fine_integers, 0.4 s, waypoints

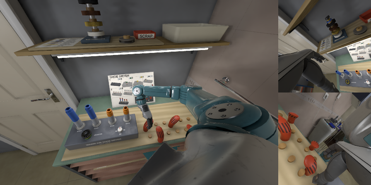R 323 -334 125, 0 0 -100, -94 35 0, 76, tips 15 1 124, 21 92 126, 4 92 125. L 402 -79 731, 0 0 -100, -100 0 0, 96, tips 15 12 123, 21 -106 124, 4 -106 125. Base. Camera 90 -57 679, 57 -51 -64, -67 -74 0
32282,-33413,12477,-17877,25834,48,7586,1476,112,12443,2122,9191,12563,359,9206,12529,40201,-7882,73076,22213,-22211,-6,9600,1516,1196,12310,2120,-10565,12424,407,-10619,12530,0,0,0

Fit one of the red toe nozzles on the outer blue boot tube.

32282,-33413,9977,-17852,25855,34,6622,1476,612,12443,2122,8791,12563,459,8706,12529,40267,-7852,73168,22215,-22202,-6,9600,1516,1196,12310,2120,-10565,12424,407,-10619,12530,18,42,0
